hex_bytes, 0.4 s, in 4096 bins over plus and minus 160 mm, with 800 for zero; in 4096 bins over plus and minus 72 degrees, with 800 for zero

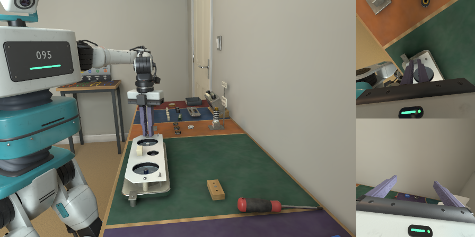R -205 -101 328, 100 7 6, 6 -11 -99, 128. L -126 328 888, 0 100 0, 95 0 -30, 14. Base. Camera 395, -1 29 96, 100 3 0

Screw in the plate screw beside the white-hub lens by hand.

8008008008008008000008008018008088002B2E45800800800
